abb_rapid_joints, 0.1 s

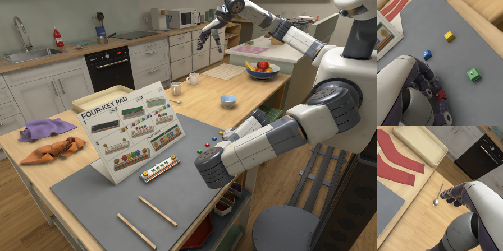R joints 108 29 -76 87 -106 93 -125, 616 -108 402, 0 0 -100, 100 0 0, 96, tips 15 -12 123, 21 106 124, 4 106 125, -13 107 122, -28 104 102. L joints 54 35 -91 132 16 -94 89, 389 62 7, 0 1 -100, -100 9 0, 5, tips 18 -31 106, 18 -60 108, 6 -43 74, -10 -40 66, -22 -39 60. Torso joints 626. Base. Camera 99 828 633, 49 -70 -53, -83 -56 -3
T_ROB_R: MoveAbsJ [108.5,29.2,-76.5,86.6,-106.4,93.1,-125.0], vmax, fine, tool0;
T_ROB_R: g_MoveTo 96.0;
T_ROB_R: Set_thumb [15.0,-12.0,123.1];
T_ROB_R: Set_index [21.1,105.6,124.2];
T_ROB_R: Set_middle [3.9,106.3,125.3];
T_ROB_R: Set_ring [-12.5,106.7,121.6];
T_ROB_R: Set_little [-28.2,104.4,102.2];
T_ROB_L: MoveAbsJ [54.2,35.2,-91.4,132.1,16.4,-93.5,89.0], vmax, fine, tool0;
T_ROB_L: g_MoveTo 5.4;
T_ROB_L: Set_thumb [17.6,-31.3,106.4];
T_ROB_L: Set_index [18.4,-60.2,108.2];
T_ROB_L: Set_middle [5.9,-43.2,74.0];
T_ROB_L: Set_ring [-9.8,-39.9,66.2];
T_ROB_L: Set_little [-21.6,-39.2,59.6];
Set_torso [625.7];
Set_base [0.0,0.0,0.0];

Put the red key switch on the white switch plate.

T_ROB_L: g_MoveTo 0.7;
T_ROB_L: Set_thumb [17.6,-33.0,106.4];
T_ROB_L: Set_index [18.2,-56.6,108.2];
T_ROB_L: Set_middle [5.9,-43.1,74.0];
T_ROB_L: Set_ring [-9.8,-39.7,65.7];
T_ROB_L: Set_little [-21.3,-38.6,58.9];
